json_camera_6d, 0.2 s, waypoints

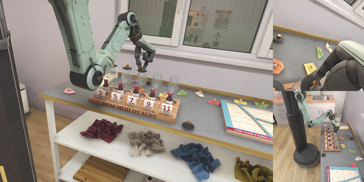R 37 -139 958, -7 93 37, 86 -14 50, 4, tips 19 38 148, 22 68 150, 8 55 76, -13 51 67. Base. Camera 436, 8 -92 -38
{"arm": {"position": [0.037, -0.139, 0.958], "rotation": [-0.511, -0.352, 0.784, 0.857, -0.137, 0.497], "gripper": 0.004, "thumb": [0.019, 0.038, 0.148], "index": [0.022, 0.068, 0.150], "middle": [0.008, 0.055, 0.076], "ring": [-0.013, 0.051, 0.067]}, "base": [0.000, 0.000, 0.000]}

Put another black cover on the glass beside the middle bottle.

{"arm": {"position": [0.037, -0.139, 0.958], "rotation": [-0.511, -0.353, 0.784, 0.857, -0.137, 0.497], "gripper": 0.000, "thumb": [0.021, 0.047, 0.146], "index": [0.023, 0.060, 0.148], "middle": [0.008, 0.055, 0.076], "ring": [-0.013, 0.051, 0.068]}, "base": [0.000, 0.000, 0.000]}
